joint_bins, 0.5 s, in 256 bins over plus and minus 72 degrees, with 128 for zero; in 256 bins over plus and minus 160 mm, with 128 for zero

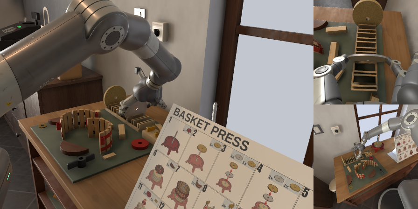R joints -13 55 35 75 -1 57 -15, 548 529 870, -25 59 -77, 92 39 0, 105, tips 0 -61 176, 30 127 155, 0 68 179, -30 126 156. Torso joints 672. Base. Camera 345 -508 1316, 25 89 -38, 97 -26 3

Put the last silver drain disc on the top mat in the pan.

127 118 126 124 123 142 130 152 128 128 128 128 128 128 128 128 128 128 128 128 128 128 128 128
